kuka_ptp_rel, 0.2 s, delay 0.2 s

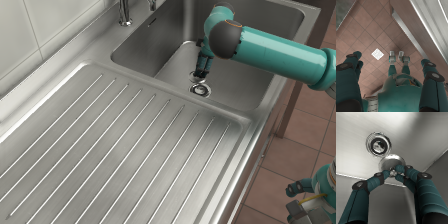R joints 134 50 117 103 93 78 -16, 351 -623 129, 29 2 -96, 26 96 10, 11, tips 0 -14 144, 12 15 146, -12 14 146. L joints 158 65 -80 95 -53 109 -20, 439 124 450, 0 0 -100, 0 -100 0, 126, tips 0 75 145, 12 -74 147, -12 -74 147. Torso joints 290. Camera 734 297 1007, -19 -64 -74, -96 28 0

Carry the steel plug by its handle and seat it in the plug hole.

R: PTP_REL {A1 -0.54, A2 0.44, A3 0.61, A4 -0.31, A5 0.31, A6 -0.23, A7 -0.31}
R: GRIP(0.0)
